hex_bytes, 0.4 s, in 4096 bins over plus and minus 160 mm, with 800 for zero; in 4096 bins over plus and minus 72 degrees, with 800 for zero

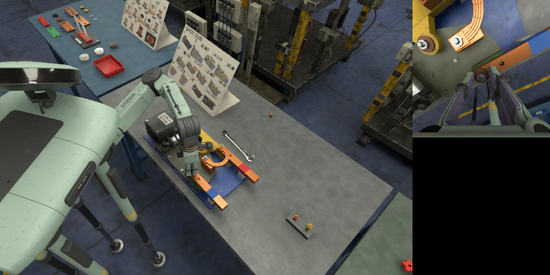R -59 902 561, 0 100 0, 18 0 -98, 30. Base. Camera 1005, 0 79 62, 100 0 0

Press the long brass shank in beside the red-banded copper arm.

94492F66E85388E792BF7800800800
